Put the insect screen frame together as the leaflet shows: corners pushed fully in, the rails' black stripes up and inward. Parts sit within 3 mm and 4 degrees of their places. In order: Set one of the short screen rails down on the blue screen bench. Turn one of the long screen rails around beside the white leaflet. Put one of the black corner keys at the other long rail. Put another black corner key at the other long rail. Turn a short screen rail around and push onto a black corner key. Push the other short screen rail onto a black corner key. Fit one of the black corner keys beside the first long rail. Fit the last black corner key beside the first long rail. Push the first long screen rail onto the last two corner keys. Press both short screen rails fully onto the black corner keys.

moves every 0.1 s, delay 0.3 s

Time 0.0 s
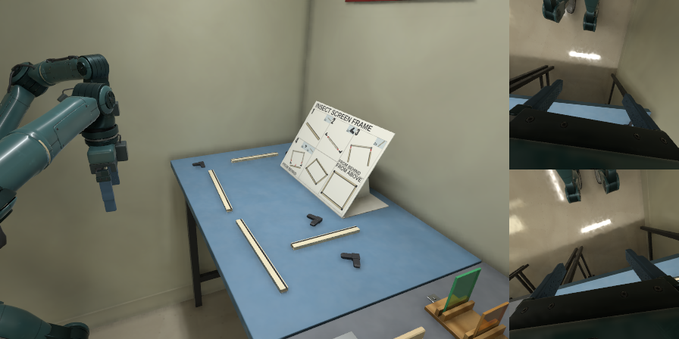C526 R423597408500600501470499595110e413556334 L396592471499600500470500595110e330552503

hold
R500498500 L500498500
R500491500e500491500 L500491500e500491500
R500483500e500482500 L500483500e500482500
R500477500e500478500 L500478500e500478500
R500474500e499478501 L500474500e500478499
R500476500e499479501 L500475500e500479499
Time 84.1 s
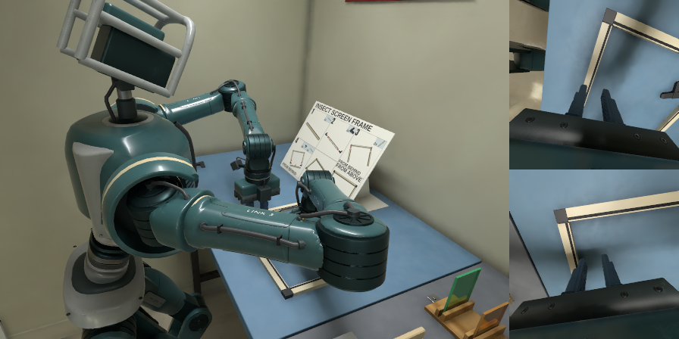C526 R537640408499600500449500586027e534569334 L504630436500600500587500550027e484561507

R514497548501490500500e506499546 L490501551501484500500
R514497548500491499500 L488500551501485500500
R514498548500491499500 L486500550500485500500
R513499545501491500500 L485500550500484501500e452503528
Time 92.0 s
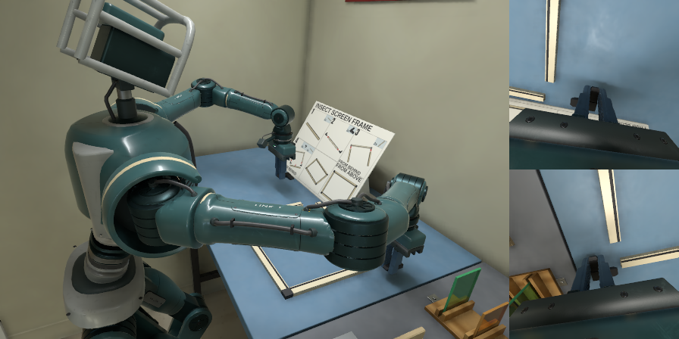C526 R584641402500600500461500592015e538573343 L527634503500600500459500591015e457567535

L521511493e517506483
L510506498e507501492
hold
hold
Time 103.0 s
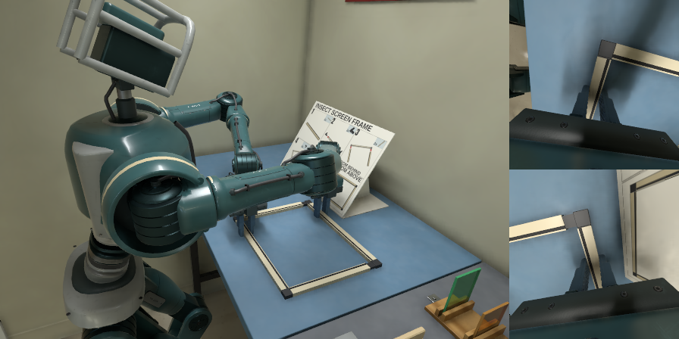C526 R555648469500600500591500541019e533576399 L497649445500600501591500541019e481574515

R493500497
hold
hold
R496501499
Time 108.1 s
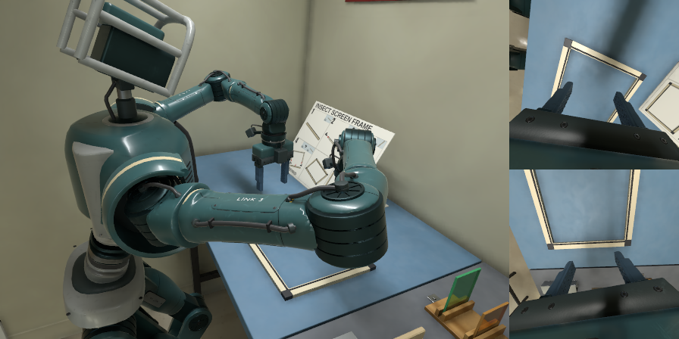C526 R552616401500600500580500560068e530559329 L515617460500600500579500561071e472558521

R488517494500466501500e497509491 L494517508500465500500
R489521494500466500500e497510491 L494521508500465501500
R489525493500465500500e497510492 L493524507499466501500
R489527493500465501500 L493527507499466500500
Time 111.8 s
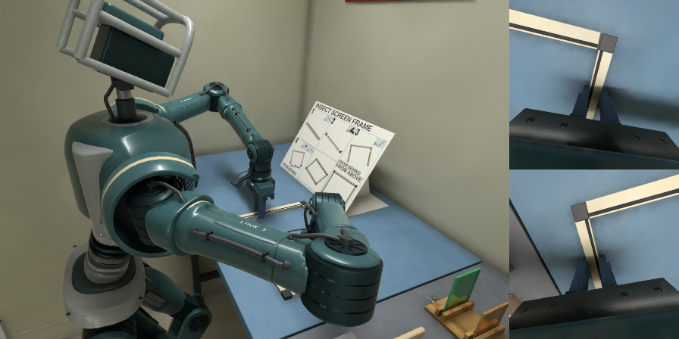C526 R540648394500600500460500592019e528573322 L506649469500600500460500592019e469569527

hold
R500500500500499500500
hold
hold
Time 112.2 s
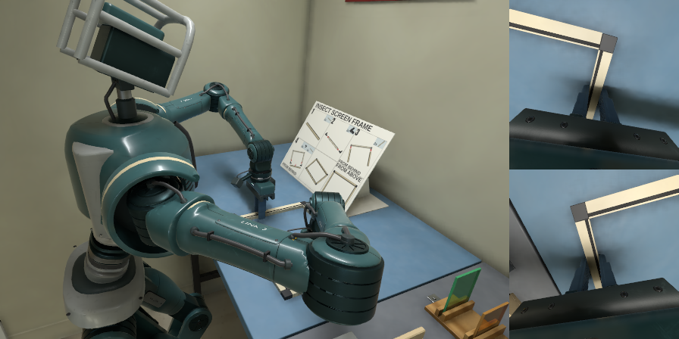C526 R540648394500600500461500592019e528573322 L507649468500600500460500592019e469569527

hold
R500500501
R499500502 L500500499
hold
L501500499500500500500
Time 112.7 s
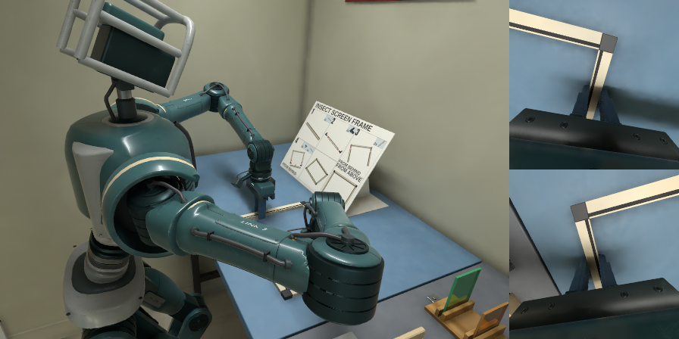C526 R540648394500600500460500592019e528573322 L507649468500600500460500592019e469569527

hold
hold
hold
hold
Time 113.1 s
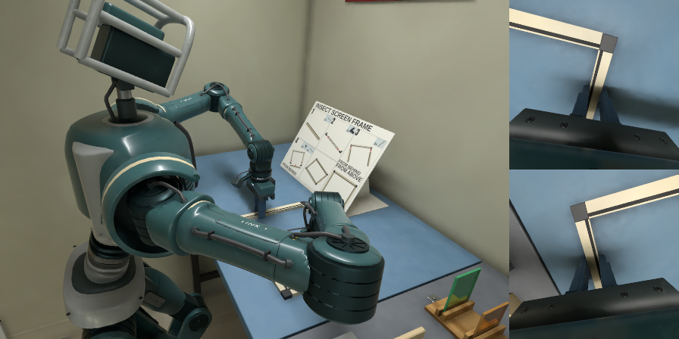C526 R540648394501600500460501592019e528573323 L506649468500600500460500592019e469569527

R499500501 L501500499
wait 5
R499500500 L502500499
hold
L500500500
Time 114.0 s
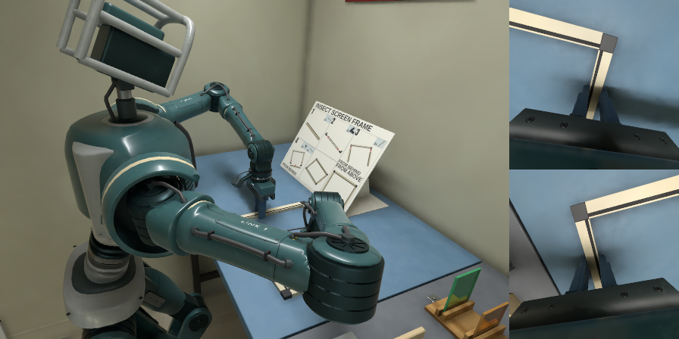C526 R540648394501600500460501592019e528573323 L507649468500600501460499592019e469569527

R500500500500500501512 L500500500500500500512
L500500500
R500500500500500500500
R500500500
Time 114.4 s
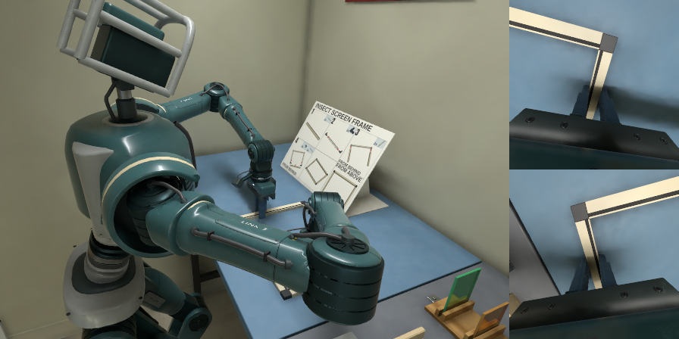C526 R540648394500600500460500592019e528573323 L507649469500600500460500592019e469569527

R500499500 L500498500
R500490500 L500490500
R501480500500502500540 L500480501500498500540
R506474499500511500540e497488498 L503473505500490500540
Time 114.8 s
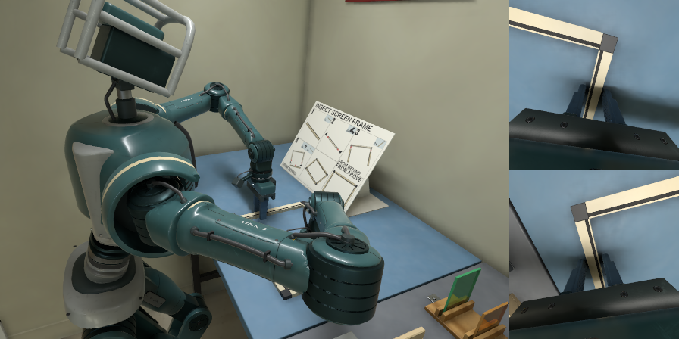C526 R540648394500600500460500592031e528573323 L507649469500600500460499591031e469569527

R510470498500521500540 L506470508500480500540
R514467498500528500540 L508467511500471501540e490481504
R516466497500533500536 L510465513499466501540e489479503
R518468497500535500500 L510468514500465500532
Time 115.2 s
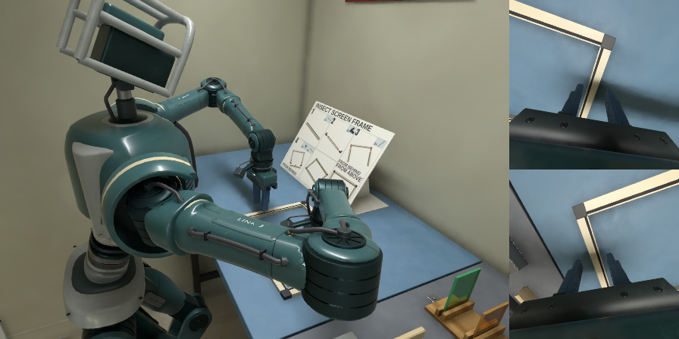C526 R541638394500600500471500596049e527570322 L508639470500600500450500586044e467565528

R518472497500535500500 L510473514500465500500
R517477497499534500500 L510477513500465501500
R517482497499534500500 L510482514500465501500
R517487497500535500500e500492504 L510487514500465500500e496489499
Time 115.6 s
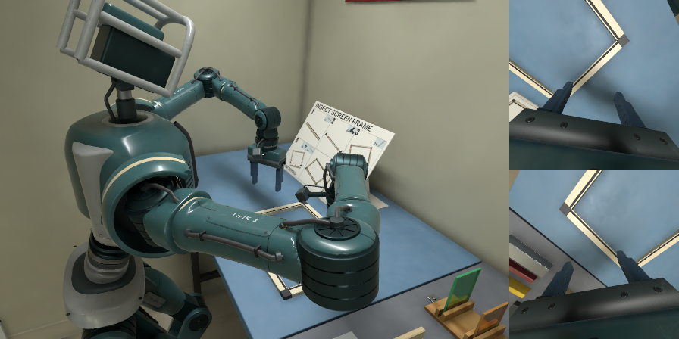C526 R549624393500600501522499598085e526565321 L512625476500600500413500550080e462557529

R517491497500534499500e500492503 L510491513500467500500e497490498
R513495498500526499500 L508494509500474500500
R508499498500517500500 L505499506500483500500
R504500499500508500500 L502500503500492500500
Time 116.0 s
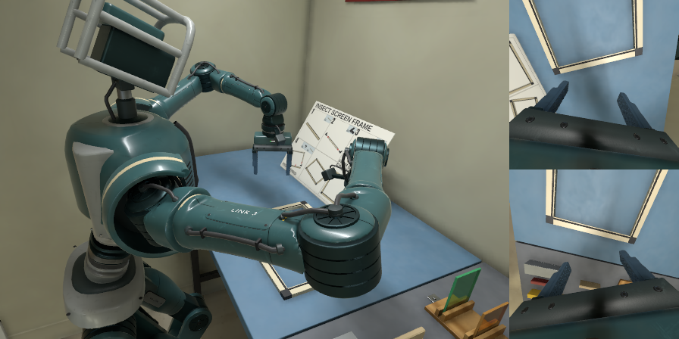C526 R556616392500600500569500573089e526562322 L516617482500600500400500498090e460552529

hold
hold
R500500500 L500500500
hold
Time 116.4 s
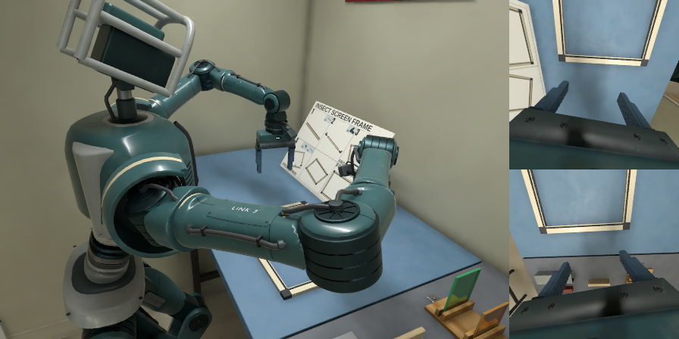C526 R559616391500600500583500556089e527561323 L518616484500600500403500476090e459551529

hold
hold
hold
hold
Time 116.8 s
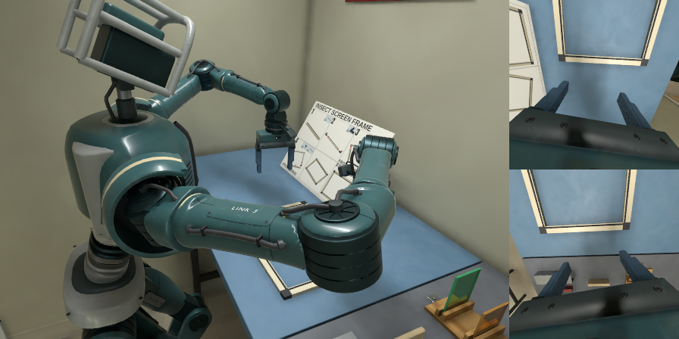C526 R559616391500600500583500556089e527561323 L518616484500600500403500476090e459551529

hold
hold
hold
hold
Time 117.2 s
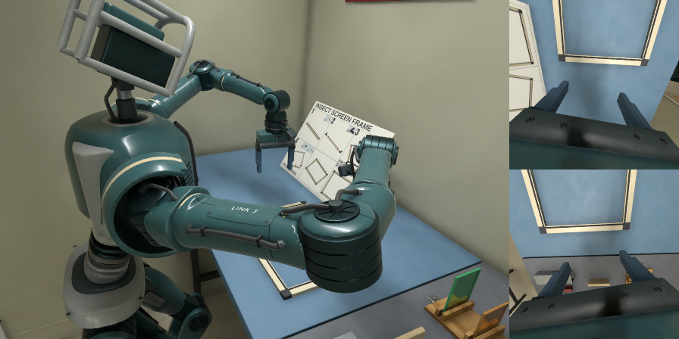C526 R559616391500600500583500556089e527561323 L518616484500600500403500476090e459551529

done
